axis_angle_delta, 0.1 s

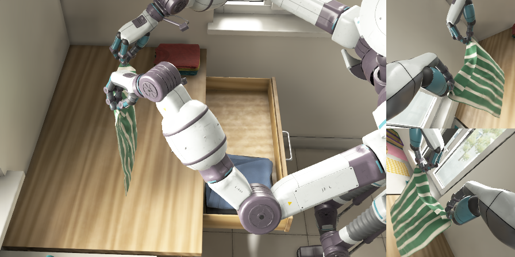R 888 -162 621, 35 0 -94, 77 57 29, 0, tips 24 55 151, 34 68 154, 6 65 152. L 888 55 619, 35 -1 -94, -63 74 -24, 0, tips 21 -56 150, 29 -68 154, 6 -64 152. Base. Camera 682 1061 1618, -1 -67 -74, -100 1 1

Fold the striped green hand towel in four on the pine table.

right position: 0.5 -0.1 -0.2; rotation: 0.28 0.96 0.00 0.7; thumb: 0.1 2.3 -1.1; index: -0.5 -2.0 -0.9; middle: 0.0 -0.4 -0.3
left position: 0.4 0.0 -0.2; rotation: 0.28 0.96 0.00 0.7; thumb: 0.4 -2.2 -1.0; index: 0.0 1.9 -0.8; middle: 0.0 0.5 -0.3
base: 0.0 0.0 0.0
